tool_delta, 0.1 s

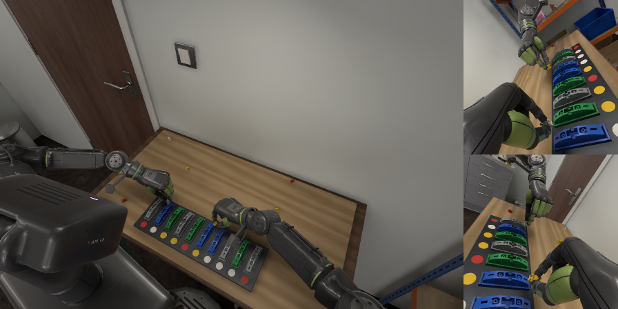R -58 786 402, -36 93 8, -63 -30 72, 0, tips 15 36 124, 16 56 126, 6 45 65, -10 41 58, -22 41 52. L -244 788 494, 28 95 -9, -93 30 21, 0, tips 15 -36 125, 16 -56 126, 6 -44 64, -10 -42 58, -22 -41 52. Base. Camera 883, -1 74 67, 100 1 0

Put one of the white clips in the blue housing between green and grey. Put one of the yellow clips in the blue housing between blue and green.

R523505509502503483500t501507498i501493497m500500500r500500500l501500500 L518509498502504513500t501491497i501509497m500500500r500500500l501500500 B500500500
